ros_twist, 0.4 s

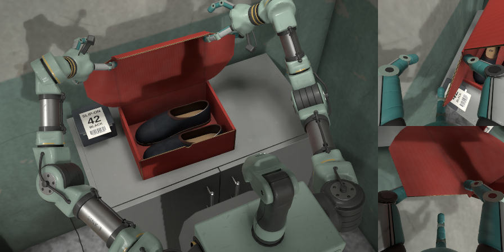R 717 -207 312, 61 52 -59, 14 67 73, 100, tips 0 -58 147, 50 29 147, -50 29 147. L 735 178 311, 57 -57 -59, -67 -74 7, 100, tips 0 58 147, 50 -29 147, -50 -29 147. Base. Camera -324 308 1302, 57 -23 -79, -40 -92 -2

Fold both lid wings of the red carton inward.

right_twist: {linear: {x: -0.031, y: -0.002, z: -0.027}, angular: {x: 0.37, y: 0.35, z: -0.51}}
right_gripper: {position: 0.100}
right_thumb: {thumb_x: 0.000, thumb_y: 0.000, thumb_z: 0.000}
right_index: {index_x: 0.000, index_y: 0.000, index_z: 0.000}
right_middle: {middle_x: 0.000, middle_y: 0.000, middle_z: 0.000}
left_twist: {linear: {x: -0.029, y: 0.007, z: -0.027}, angular: {x: -0.34, y: 0.38, z: 0.51}}
left_gripper: {position: 0.099}
left_thumb: {thumb_x: 0.000, thumb_y: 0.000, thumb_z: 0.000}
left_index: {index_x: 0.000, index_y: 0.000, index_z: 0.000}
left_middle: {middle_x: 0.000, middle_y: 0.000, middle_z: 0.000}
cmd_vel: {linear: {x: 0.000, y: 0.000}, angular: {z: 0.000}}
